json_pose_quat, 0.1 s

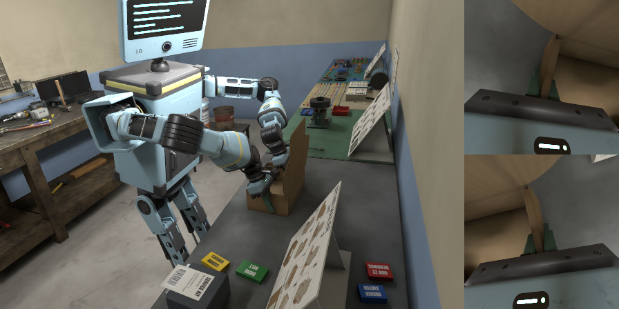R 482 -99 908, 40 0 -92, -2 -100 -1, 10. L 491 131 901, 38 0 -92, -1 -100 -1, 9. Base. Camera 780 -952 1548, -41 81 -42, 90 42 -9
{"right": {"position": [0.482, -0.099, 0.908], "rotation": [0.002, -0.979, 0.009, -0.204], "gripper": 0.010}, "left": {"position": [0.491, 0.131, 0.901], "rotation": [0.003, -0.981, 0.006, -0.194], "gripper": 0.009}, "base": [0.000, 0.000, 0.000]}

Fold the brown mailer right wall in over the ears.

{"right": {"position": [0.481, -0.098, 0.888], "rotation": [0.003, -0.980, 0.010, -0.198], "gripper": 0.008}, "left": {"position": [0.492, 0.131, 0.888], "rotation": [0.005, -0.980, 0.006, -0.201], "gripper": 0.008}, "base": [0.000, 0.000, 0.001]}
